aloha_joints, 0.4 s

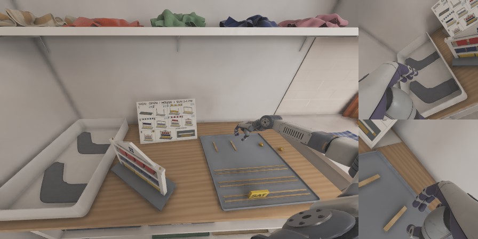R joints 17 84 -31 80 94 -37 -12, 517 -608 109, 5 -2 -100, 100 1 5, 33, tips 15 23 125, 24 71 125, 6 71 125, -10 40 66, -21 39 59. L joints 88 82 -44 121 97 -93 25, 414 347 429, 0 0 -100, -97 26 0, 96, tips 15 12 123, 21 -106 124, 4 -106 125, -13 -107 122, -28 -104 102. Torso joints 766. Base. Head -22 35. Camera 132 -32 645, 76 -30 -57, -37 -93 0
[1.529, 1.436, -0.775, 2.108, 1.687, -1.629, 0.436, 1.00, 0.015, 0.012, 0.123, 0.021, -0.106, 0.124, 0.004, -0.106, 0.125, -0.013, -0.107, 0.122, -0.028, -0.104, 0.102, 0.296, 1.471, -0.533, 1.396, 1.641, -0.639, -0.217, 0.34, 0.015, 0.023, 0.125, 0.024, 0.071, 0.125, 0.006, 0.071, 0.125, -0.010, 0.040, 0.066, -0.021, 0.039, 0.059, 0.766, 0.000, 0.000, 0.000, -0.377, 0.612]

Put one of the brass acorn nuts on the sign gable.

[1.530, 1.435, -0.775, 2.108, 1.686, -1.631, 0.436, 1.00, 0.015, 0.012, 0.123, 0.021, -0.106, 0.124, 0.004, -0.106, 0.125, -0.013, -0.107, 0.122, -0.028, -0.104, 0.102, 0.322, 1.399, -0.548, 1.093, 1.580, -0.649, -0.097, 0.35, 0.015, 0.023, 0.125, 0.024, 0.071, 0.125, 0.006, 0.071, 0.125, -0.010, 0.040, 0.066, -0.021, 0.039, 0.059, 0.766, 0.000, 0.000, 0.000, -0.377, 0.612]
